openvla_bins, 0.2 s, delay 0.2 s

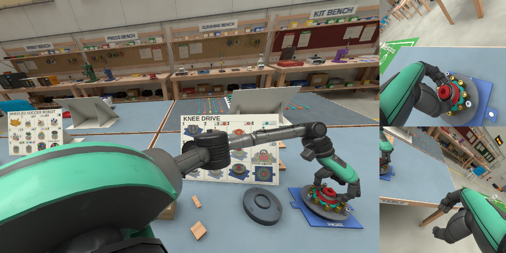R 572 217 -26, 18 77 61, 54 -60 60, 39, tips 15 20 125, 24 73 125, 6 74 126, -10 40 66, -21 39 60. L 464 217 458, 9 87 48, -71 -28 65, 37, tips 15 -20 124, 24 -72 126, 7 -73 125, -10 -43 56, -22 -42 51. Base. Head 55 26. Camera 1338, -9 -86 -50

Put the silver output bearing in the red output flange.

128 128 128 128 128 128 103 128 128 128 128 128 128 128 128 128 128 128 128 128 128 128 128 128 128 128 128 128 106 128 131 128 128 125 128 128 125 128 128 128 128 128 128 128 128 128 128 128 128
